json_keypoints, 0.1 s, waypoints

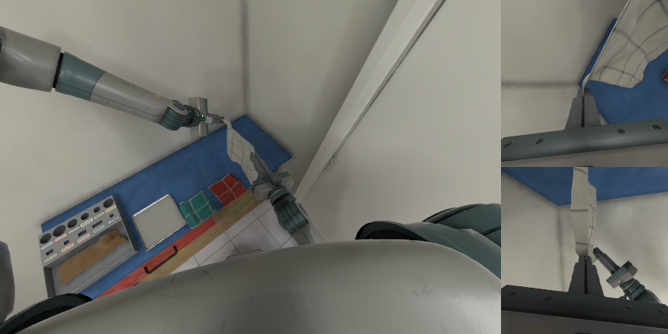R 489 -107 1069, 97 21 -14, -19 97 18, 2. L 699 -9 1077, 54 -52 -67, -70 16 -69, 2. Base. Head -12 58. Camera 122 -14 1608, 51 -11 -85, -21 -98 0
{"right": {"points": [372.9, -132.5, 1085.8, 490.9, -117.6, 1067.1, 486.9, -96.6, 1070.9]}, "left": {"points": [634.7, 53.2, 1157.1, 691.4, -7.0, 1069.4, 706.9, -10.5, 1084.6]}, "base": [0.0, 0.0, 0.000], "head": [-0.210, 1.014]}

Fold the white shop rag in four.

{"right": {"points": [373.5, -132.8, 1086.0, 491.3, -116.4, 1067.0, 487.5, -97.1, 1070.3]}, "left": {"points": [635.0, 52.1, 1159.1, 691.8, -7.4, 1071.1, 706.1, -10.5, 1084.7]}, "base": [0.4, -0.2, -0.001], "head": [-0.212, 1.011]}
